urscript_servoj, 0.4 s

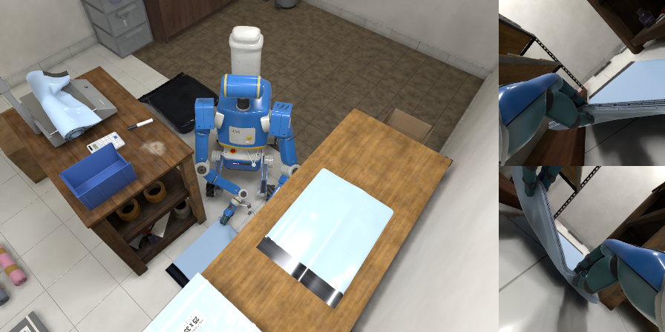R joints 33 11 -90 67 -23 -99 128, 483 -80 41, 45 -31 -84, 69 -47 55, 6, tips 14 36 123, 22 55 127, 4 59 127. L joints 23 21 -42 66 136 -2 -104, 638 40 108, 48 -33 -82, -67 46 -58, 8, tips 15 -27 126, 21 -49 125, 3 -50 125. Torso joints 24. Base. Camera 1324 123 1967, -56 -4 -83, -8 100 1
servoj([0.5711, 0.1859, -1.5793, 1.1693, -0.4068, -1.7285, 2.2338]) # right
rq_move(240) # right
set_thumb([0.014, 0.036, 0.123]) # right
set_index([0.022, 0.055, 0.127]) # right
set_middle([0.004, 0.059, 0.127]) # right
servoj([0.4028, 0.3670, -0.7315, 1.1521, 2.3672, -0.0297, -1.8079]) # left
rq_move(234) # left
set_thumb([0.015, -0.027, 0.126]) # left
set_index([0.021, -0.049, 0.125]) # left
set_middle([0.003, -0.050, 0.125]) # left
set_torso([0.024])
set_base([0.000, 0.000, 0.0000])

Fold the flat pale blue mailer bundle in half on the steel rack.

servoj([0.5582, 0.1652, -1.5836, 1.1197, -0.4125, -1.7077, 2.2484]) # right
rq_move(255) # right
set_thumb([0.018, 0.063, 0.111]) # right
set_index([0.019, 0.032, 0.115]) # right
set_middle([0.005, 0.045, 0.120]) # right
servoj([0.4281, 0.4015, -0.7740, 1.1807, 2.3874, 0.0018, -1.7717]) # left
rq_move(255) # left
set_thumb([0.019, -0.066, 0.111]) # left
set_index([0.019, -0.027, 0.114]) # left
set_middle([0.005, -0.040, 0.119]) # left
set_base([0.000, 0.000, 0.0003])
